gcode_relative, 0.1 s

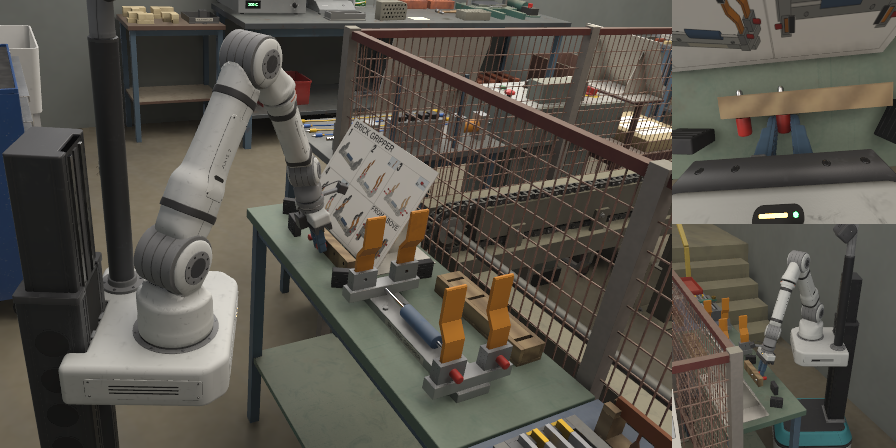R 366 386 852, 25 11 -96, 39 -92 -1, 16. Base. Camera 236 -1028 1657, 10 88 -46, 99 -7 9

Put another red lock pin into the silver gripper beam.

G91 G1 X-3.1 Y-1.3 Z-0.4 A0.0 B0.0 C0.0 S0.4
